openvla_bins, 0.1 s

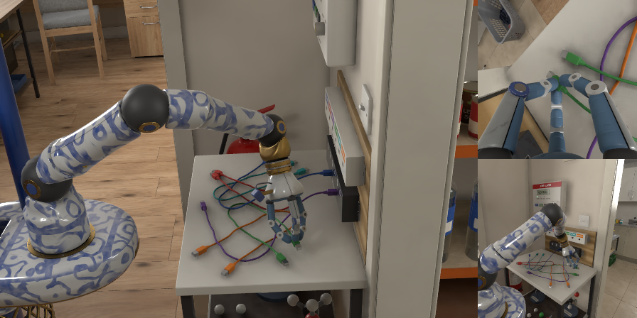R 127 178 1441, 22 98 2, -27 4 96, 7, tips 0 -7 144, 12 5 146, -13 6 146. Base. Camera 1763, -6 -88 -48

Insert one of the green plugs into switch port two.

128 124 128 128 127 128 0 128 127 129 128 128 128 128 128 128 128 128 128
